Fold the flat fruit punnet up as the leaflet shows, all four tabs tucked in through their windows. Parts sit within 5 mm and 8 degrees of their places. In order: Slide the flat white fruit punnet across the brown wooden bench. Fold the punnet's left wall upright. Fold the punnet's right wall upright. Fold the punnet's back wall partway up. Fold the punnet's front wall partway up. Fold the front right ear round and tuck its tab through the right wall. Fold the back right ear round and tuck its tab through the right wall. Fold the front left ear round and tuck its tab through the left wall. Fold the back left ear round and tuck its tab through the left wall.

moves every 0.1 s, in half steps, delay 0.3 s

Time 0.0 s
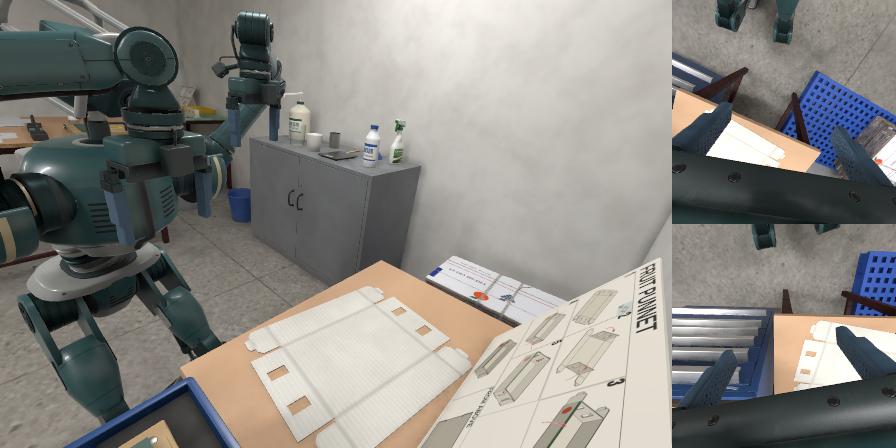C524 R446552355499600500549500587110e381510321 L460531431500600500550500586110e454503501

hold
R500496500 L500496500
R500488500e500488500 L500488500e500488500
R500474500e500474500 L500474500e500474500
R500462500e500462500 L500462500e500462500
R500452500e500456502 L500452500e500456498
R500446500e500454502 L500446500e499454496
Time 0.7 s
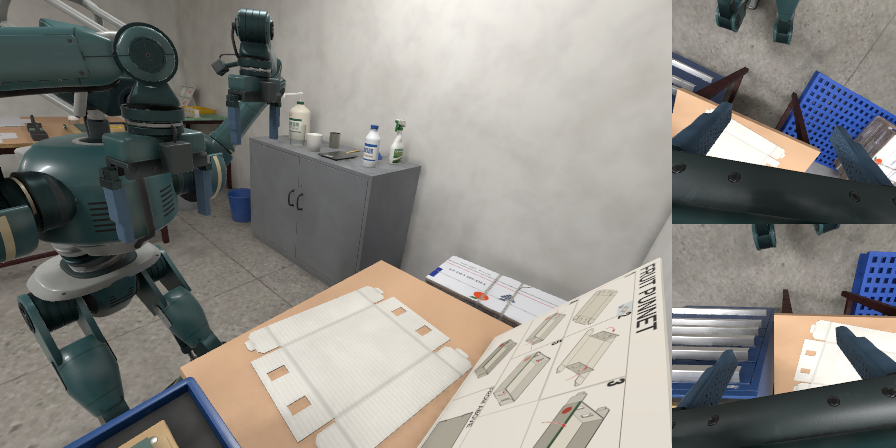C524 R447549355499600500549500587110e381507321 L460529431500600500550500586110e454501501

R500450500e500454502 L500450500e500454498
R500456500e500456500 L500456500e500456500
R500458500e500458500 L500460500e500458500
R500458500e500458500 L500458500e500458500
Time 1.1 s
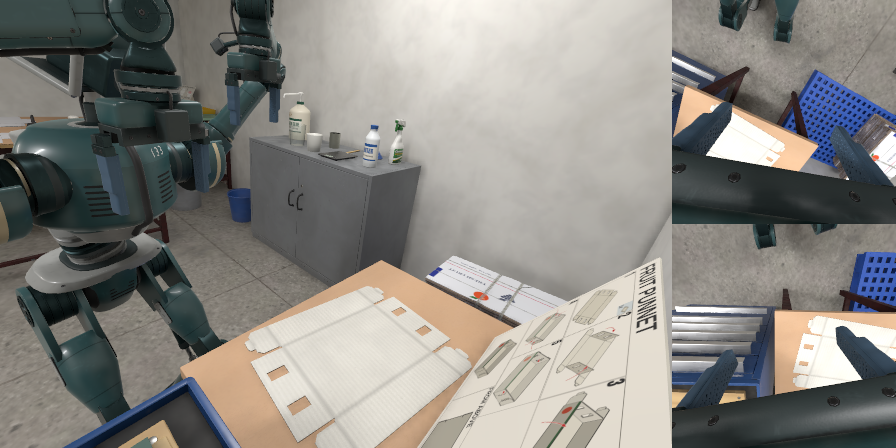C524 R446538355500600500549500587110e381498321 L460518431500600500550500586110e453491500

R500460500e500458500 L500460500e500458500
R500460500e500458500 L500460500e500458500
R500458500e500458500 L500458500e500458500
R500458500e500458500 L500458500e500458500
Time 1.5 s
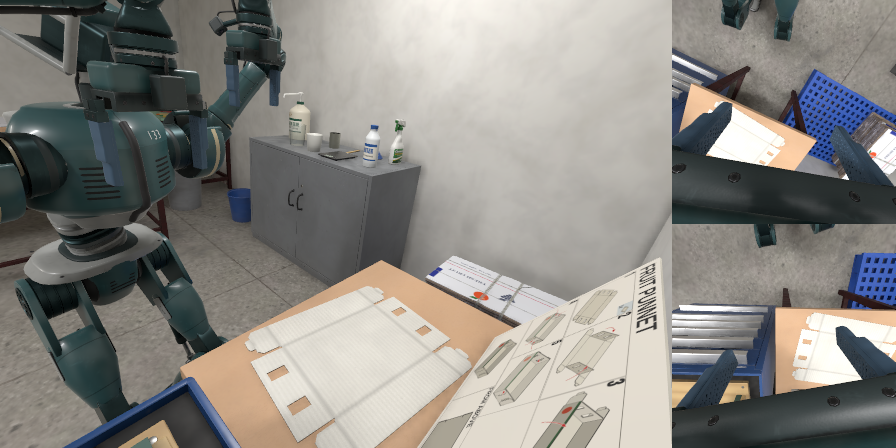C524 R447530355500600500549500587110e381489321 L460509431500600500550500586110e453483500

R500458500e500458500 L500458500e500458500
R500460500e500458500 L500460500e500458500
R500460500e500458500 L500460500e500458500
R500458500e500458500 L500458500e500458500
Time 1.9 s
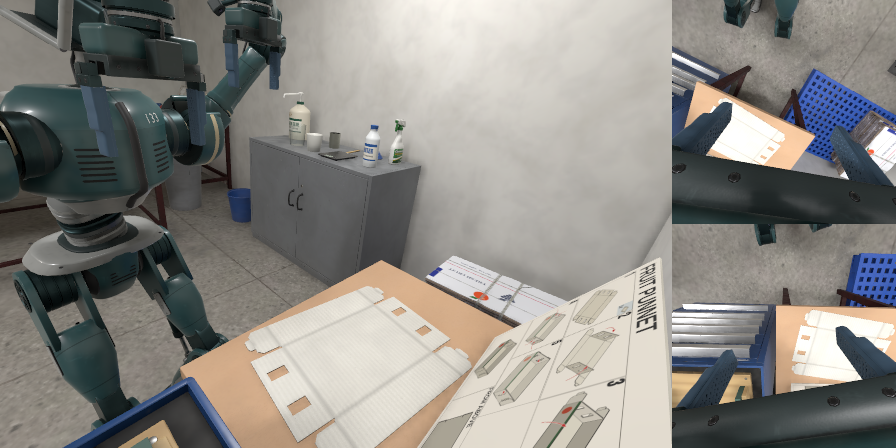C524 R446522355500600500549500587110e381483321 L460502431500600500550500586110e453476500

R500462500e500460498 L500462500e500460502
R500472500e501462496 L500472500e503462503
R500486500e499476496 L500486500e503476503
hold
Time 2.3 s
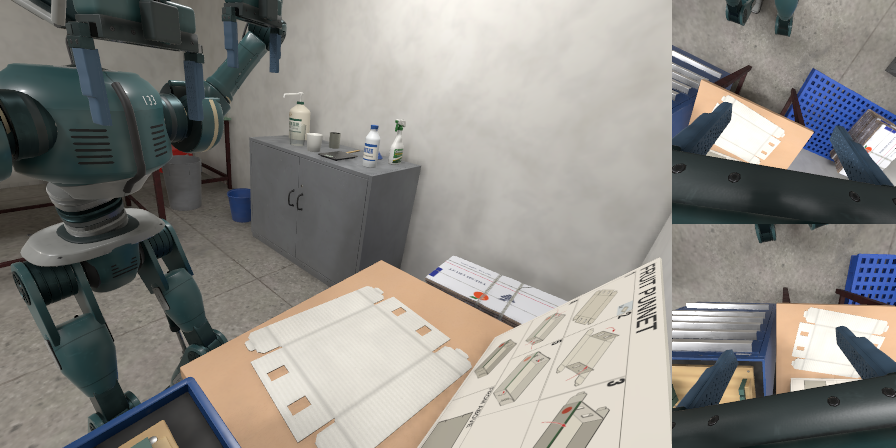C524 R446513355500600500549500587110e381474321 L460493431500600500550500586110e453467501

hold
hold
hold
hold
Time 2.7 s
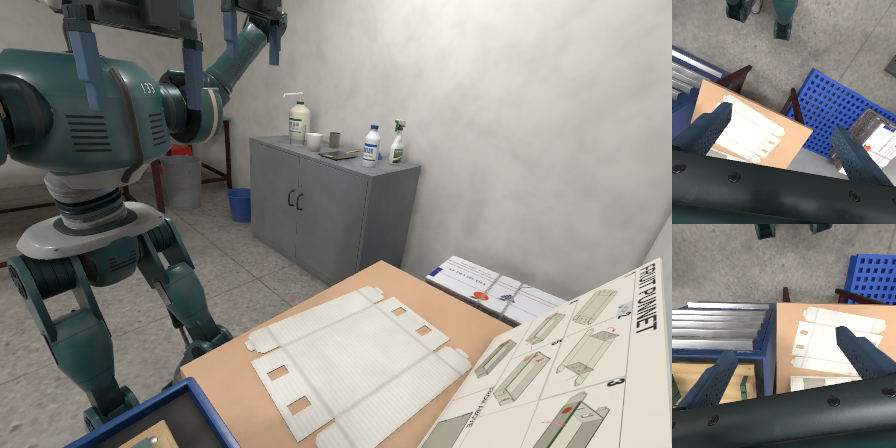C524 R446511355499600500549500587110e381469321 L460491431500600500550500586110e454462501

B501501499
B505505496
B511511492
B517517488
B522522485
B526527482
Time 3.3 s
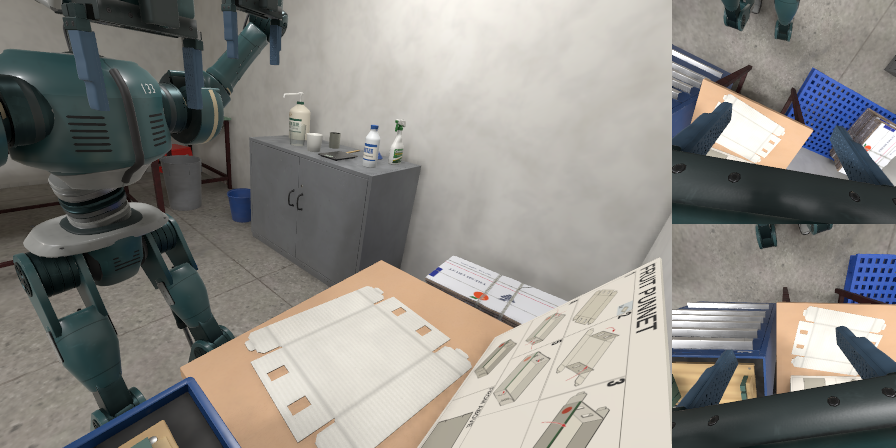C524 R447511355500600500550500587110e381469321 L461490431500600500551500586110e455462501

B529530479
B532533476
B535535474
B537537474
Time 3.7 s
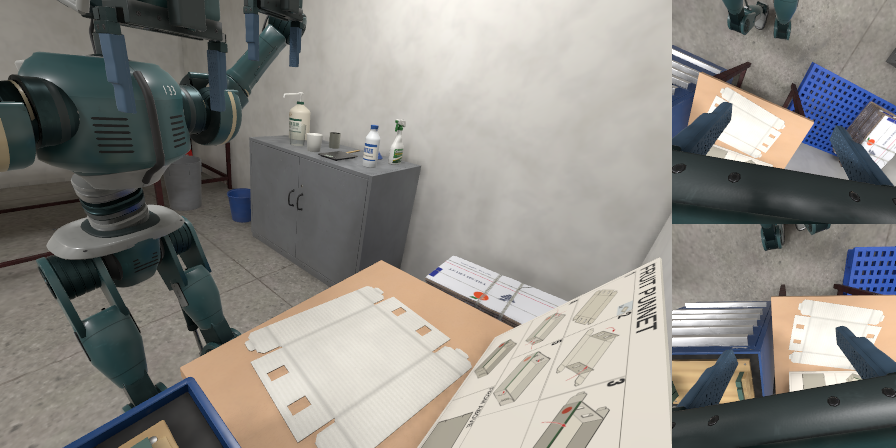C524 R455511355500600500553500585110e388469324 L473490431500600500554500584110e470462501

B537537474
B537537473
B536535474
B534533476
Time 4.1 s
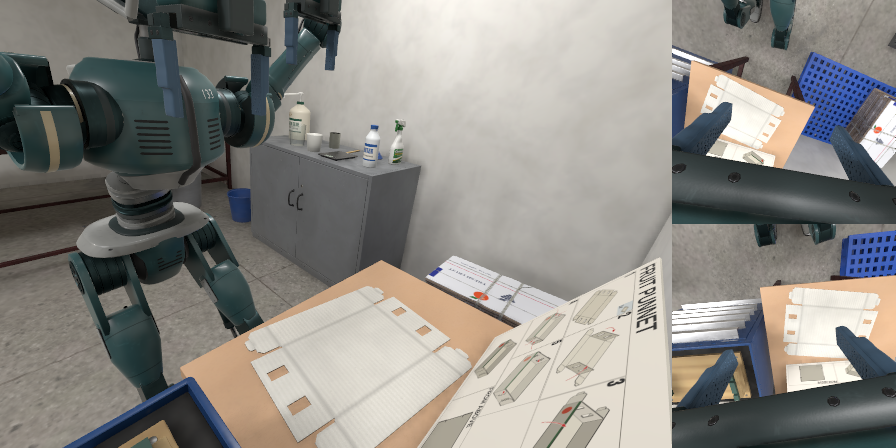C524 R470511355500600500559500581110e400469328 L492490429500600500560500580110e494462499

B530531478
B527528480
B523523483
B518518487
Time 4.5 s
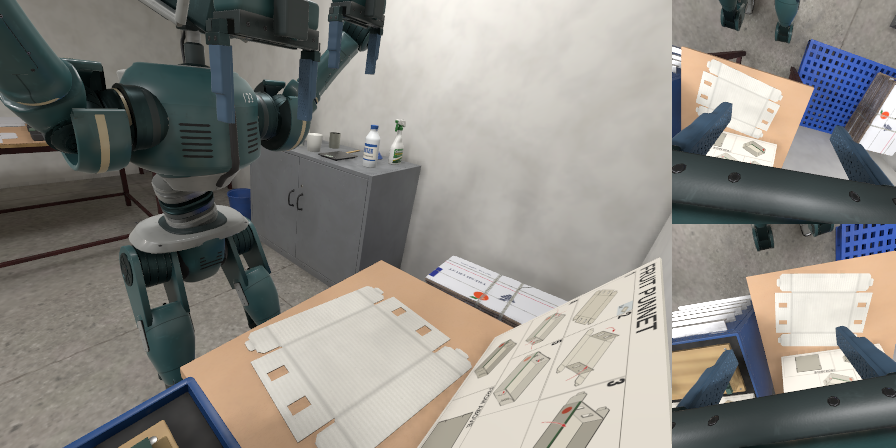C524 R486511353500600500566500575110e416469332 L515490424500600500567500575110e525462493

B513513491
B507508494
hold
hold
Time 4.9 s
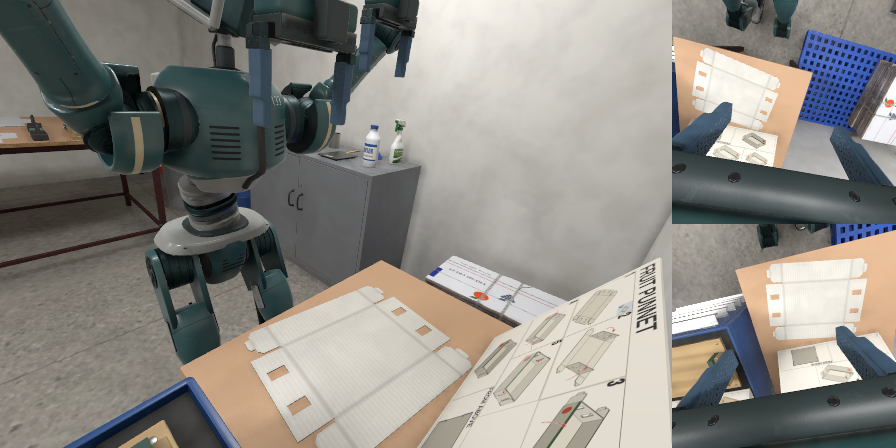C524 R495511351499600500569500572110e423469333 L527491421500600500570500572110e538462490

hold
hold
hold
R516528508500492498480 L506512501500484500460e514512499
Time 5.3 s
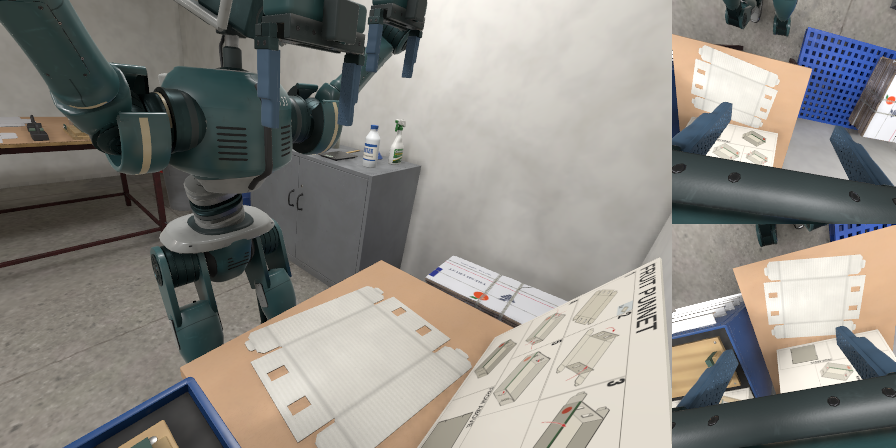C524 R496511351500600500570500572110e424469334 L528490421500600500570500571110e540462490

R531556517497486497500 L511524502500468500460e519516502
R545582526497482497500 L517536502500462500460
R552590529497482495500 L519540502500462500460e517518510
R552596529499482494500 L519540502500460500460e522524507
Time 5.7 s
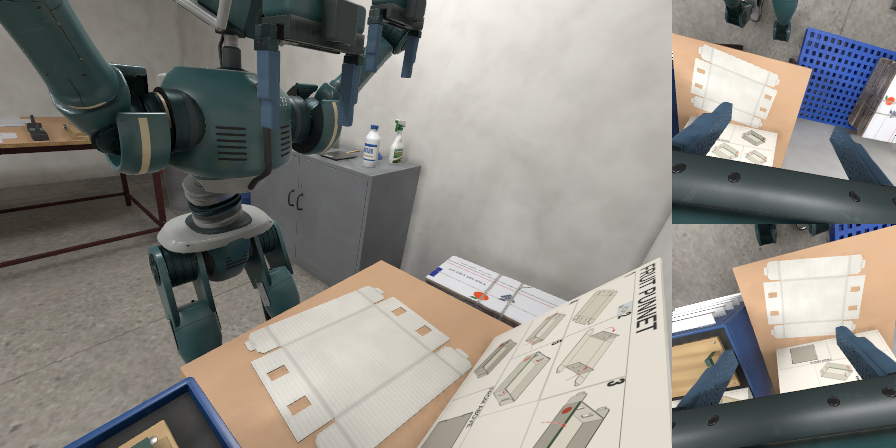C524 R497512351500600500568500573110e424469333 L528491421500600500568500574106e540463490

R552598529499482494500 L519540502500460500460
R554598528497482495500 L519540504500462500460
R554598526497480495500e559534506 L519542504500462500460
R552598527497480495500e558536509 L519542502500462500462e520526507
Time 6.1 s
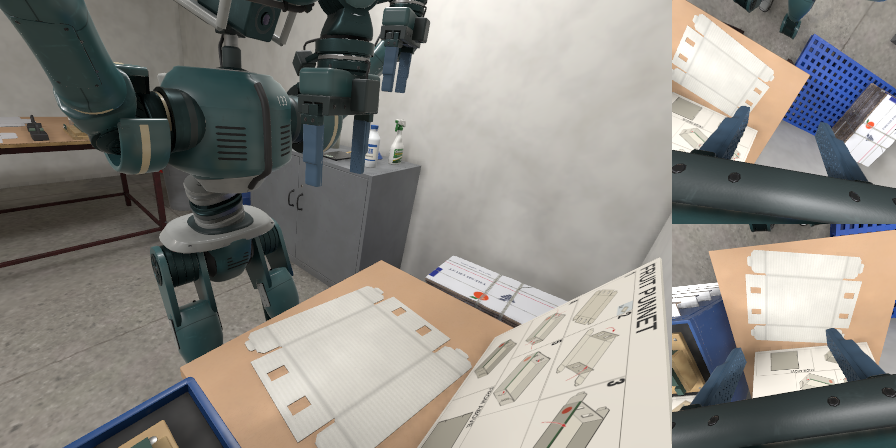C524 R508533358504600498557499582090e437476332 L533500421500600500541500591065e545468492

R551598525499482494500e558542509 L519540502500462500500
R553598522499482494500e558546511 L519540502500460500500
R552600518498482492500 L519542504500460500500
R549600517496482493500 L517540502498462500500e518526508
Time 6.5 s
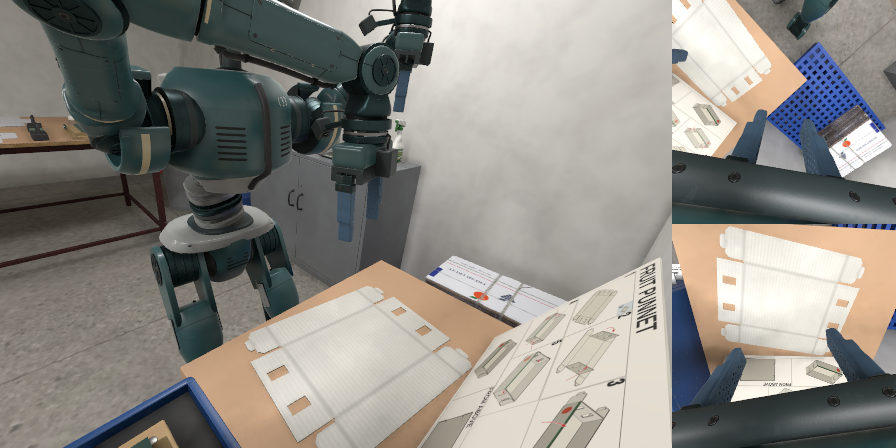C524 R519554364507600497545499589090e450484333 L537509422500600500514500599029e548472493

R549602515497482495500 L519540502498462500500e520528506
R548604511497482495500 L519542502500462500500
R545604506497482495500 L519542504500460500500
R538592497499482494500 L517540502500462500500
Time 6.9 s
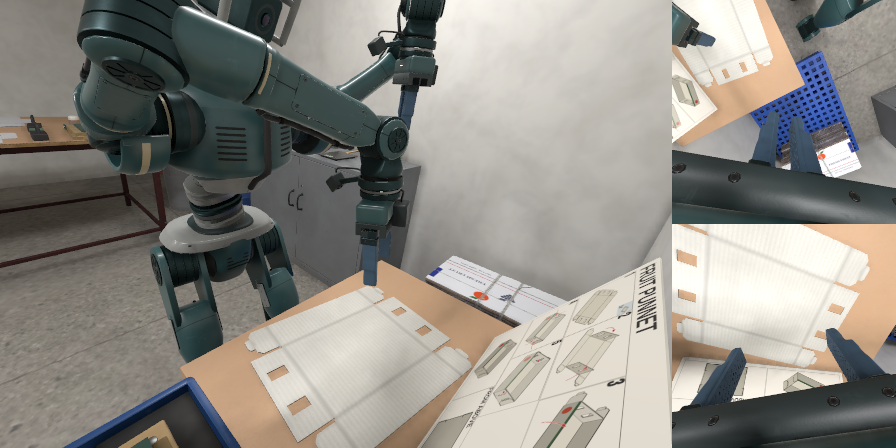C524 R528572367512599497534499594090e459492335 L540516422500600500489500599014e550475495

R529576491499484494500 L519540502500462500500e515526505
R517544492499490494500 L516536500500462500500e515526503
L513530501500464500500
R502500500 L507516502500476500500
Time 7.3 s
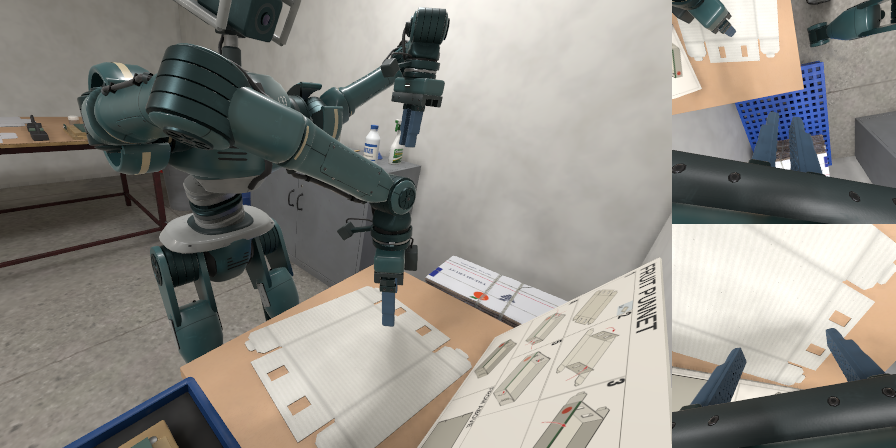C524 R538595369515599498520499598090e469509339 L545526423500600500459500591014e553481497

hold
hold
hold
R496528499 L506510501500486500500
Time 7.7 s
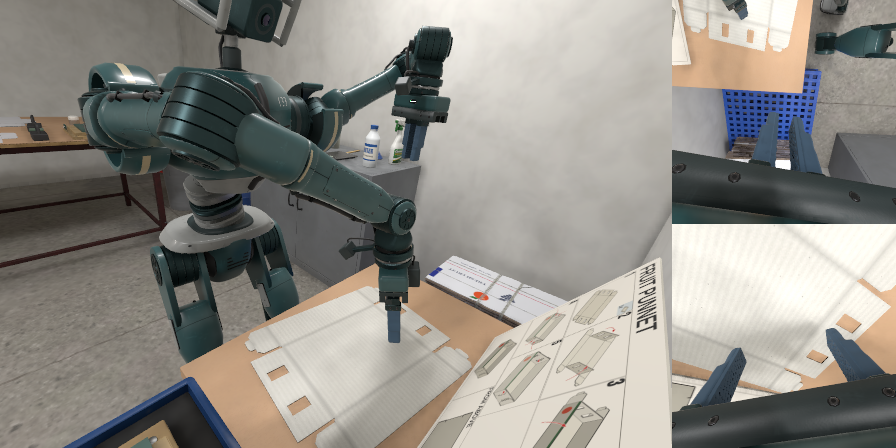C524 R539599368518598497517500599090e469511339 L547531423500600500440500580014e555483497

R494556499 L511522502500470500500
R496556499 L515534501500464500500
R500534498 L517536502500464500500e513524503
R500520500 L517538502500464500500
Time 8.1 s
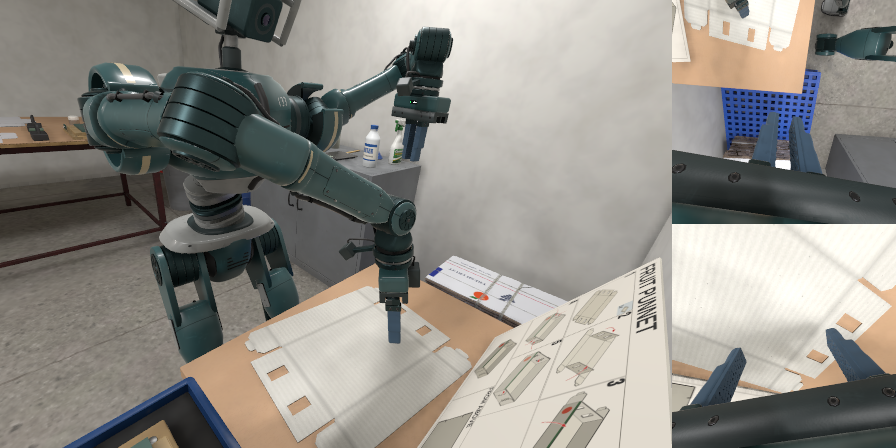C524 R539600368518598497517500599090e469511339 L547532423500600500438500578014e555483497

R501516504 L517538502500464500500
R502514526500496500500 L517538502500462500500
R505514554500490502500 L519538502500462500500
R507514591500484502500 L521540501500464500500e511528502
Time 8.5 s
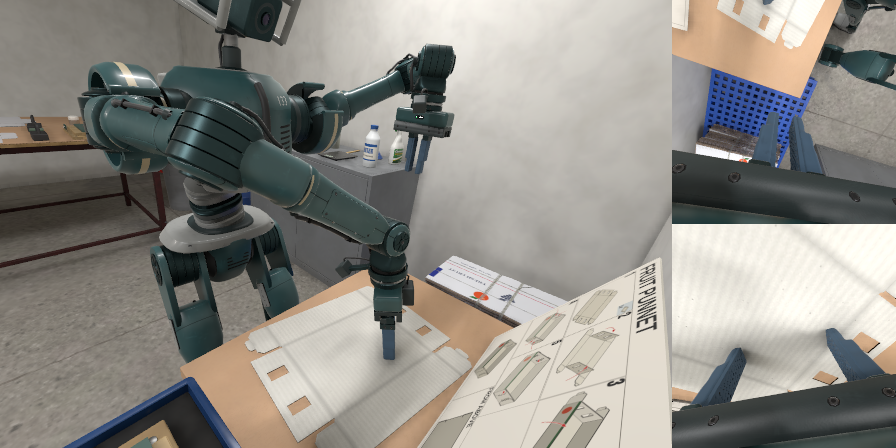C524 R538609368518598497517500599090e470516340 L551539423500600500419500559014e557487498

R508514609500482502500e540508556 L519540502500464500500
R504514604499482502500e535514553 L519538502500464500500
R505512581498486500500e523524538 L519538502500464500500e507520502
R499500546500492500500e510516514 L519538502500464500500e510528506
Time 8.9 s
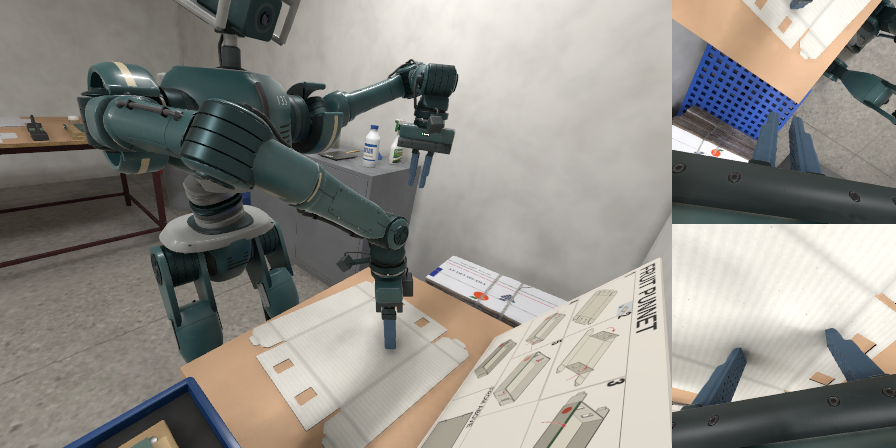C524 R540608377518598498511500599089e474517344 L554547423500600500406500535014e558491498

R496484519500500502471 L519538502500464500500e509526504
R491470496501514504500 L519538502500462500500
R481466482501530506500 L517536502500462500500
R468476469504538507500 L517538502500464500500e507526502
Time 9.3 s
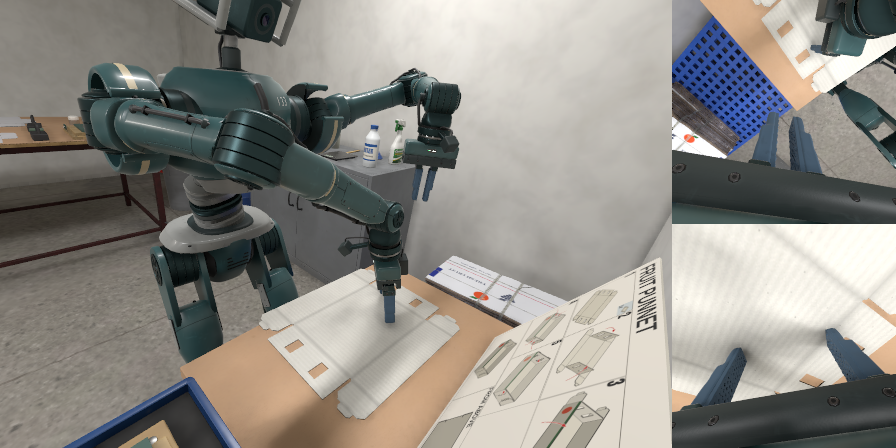C524 R540608393518598500502500600090e478519351 L558555424500600500400500510014e560496499

R459482458504540507500 L517538502500464500500
R454488455504540507500 L517538502500464500500
R452492456504540507500 L517538502500464498500
R450498456504540507500 L519538502500464498500
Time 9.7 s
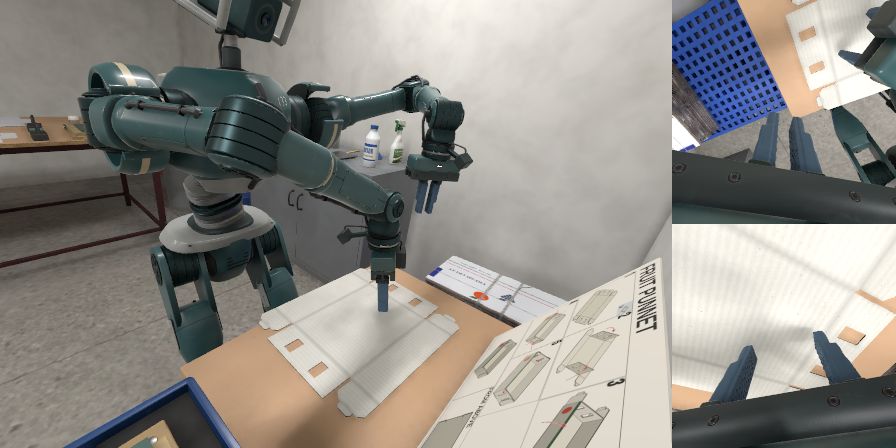C524 R537603390514599499519499598060e476515348 L562563424500600500401500483014e561501499

R452498454504540507500 L519538502500464500500
R452498454504540507500 L517538502500464500500e505522497
R452500456504540509500 L517538502500464500500
R458502461504538509500 L515534503500464500500
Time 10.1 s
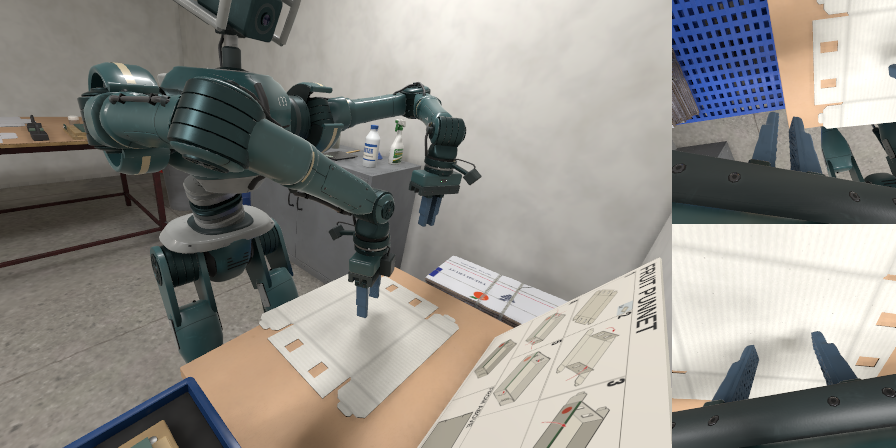C524 R526601380508600498550498587060e468511338 L566572425500600500411500455014e563505498

R466502469504536507500 L513528501500466500500
R479500482501524504500 L506516501500478500500
R492500494
hold
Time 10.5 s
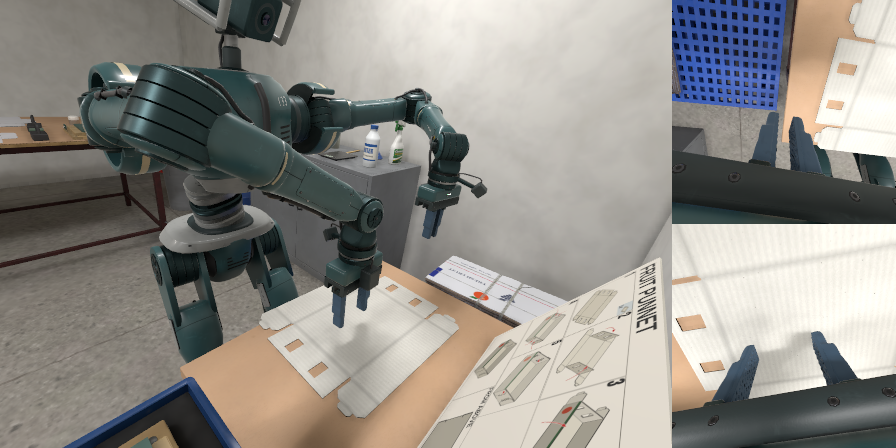C524 R517601371502600500572499569060e461509332 L569579425500600500426500433014e563508498

L500500500500500500500
R500504500500498502500 L500502498
R499518496500492502500 L494510491
R498534492500486500500 L486522483
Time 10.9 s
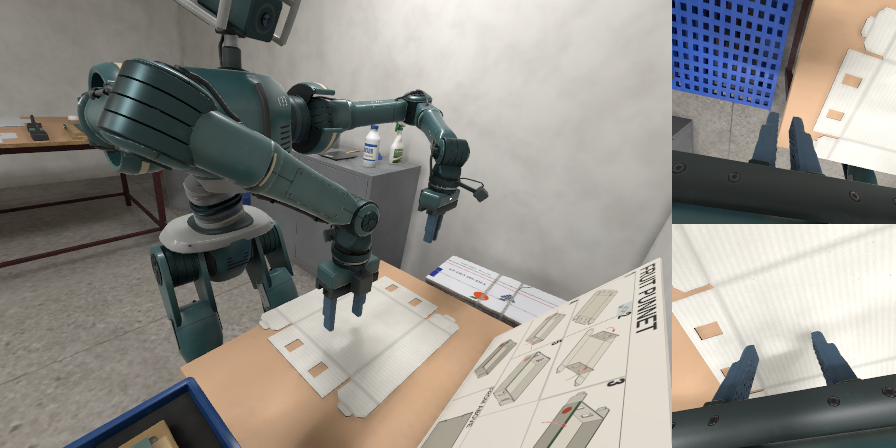C524 R515601369500600500577500563060e461509331 L570581425500600500430500428014e564508498

R499542494500488500500 L478534476501502498500
R500538498e510518506 L475542473
R500528500 L477546475501502498500
R502520500 L480550478
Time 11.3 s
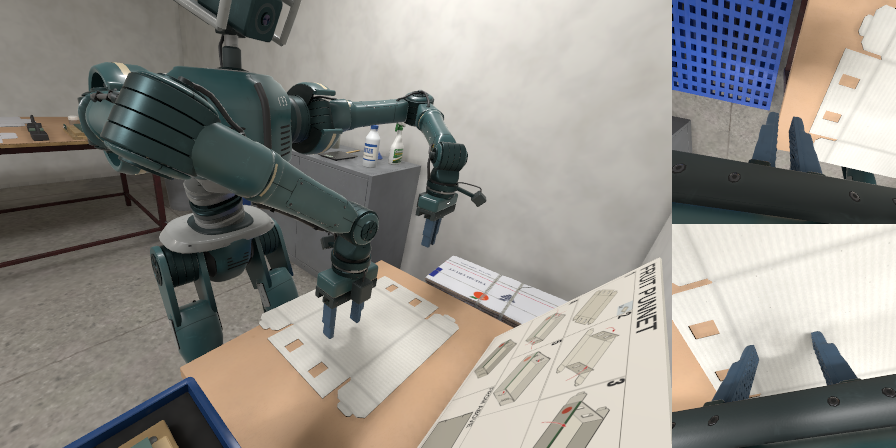C524 R515607368500600500573500569060e461513331 L567585422500600501430501428014e565509494

R503518503500498500500 L486552483502502500500
R504518509500496500500 L490554486
R506518515500494500500 L496550491500502500500e506530480
R506518517500492500500 L497542495500502498500e504528491
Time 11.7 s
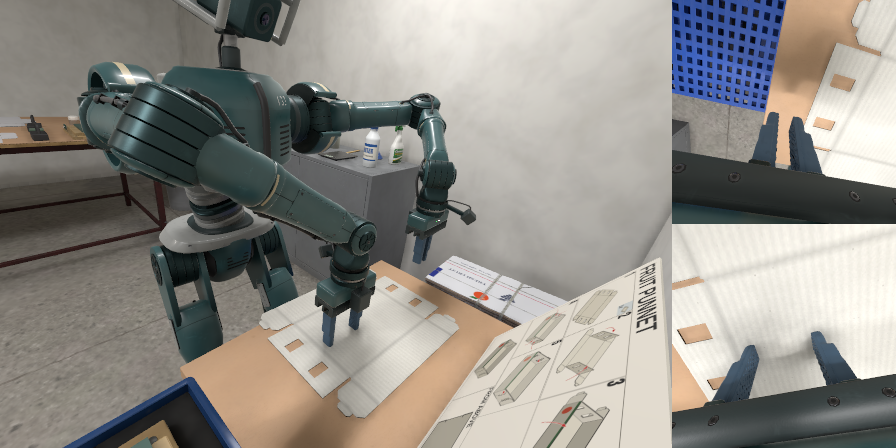C524 R515609368500600500572500569060e462514332 L563595417502600502429503429014e567511485

R503520514 L500524500
hold
hold
hold
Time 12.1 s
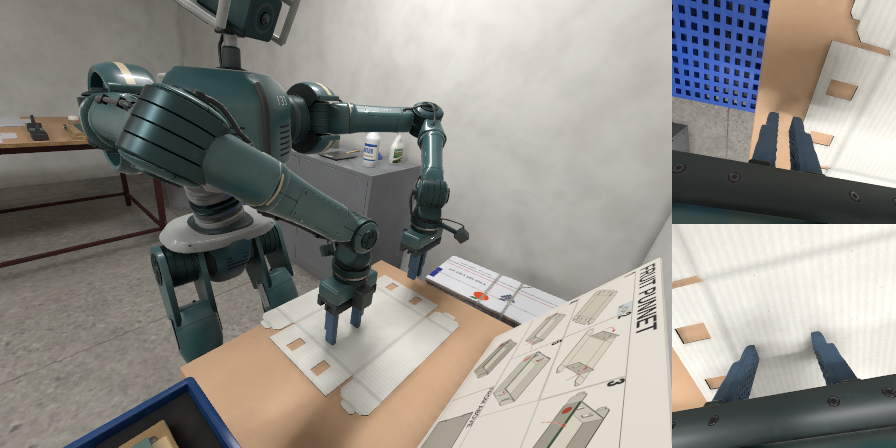C524 R516609370501600500570500571060e463514333 L562603416503600502429503430014e568516482

hold
L506518490500502500500
L508534482
L507536486
L505526495
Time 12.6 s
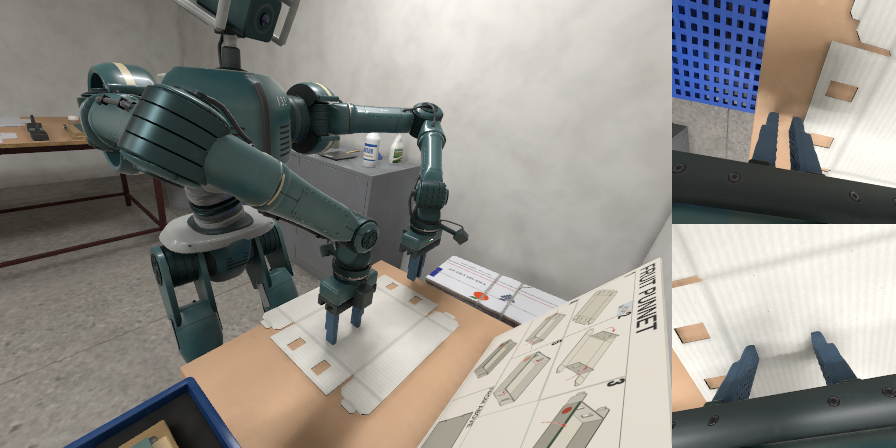C524 R516609370501600499570500571060e463514333 L562603416503600502429503430014e568516482

L502516500
hold
hold
L497510495502502500500
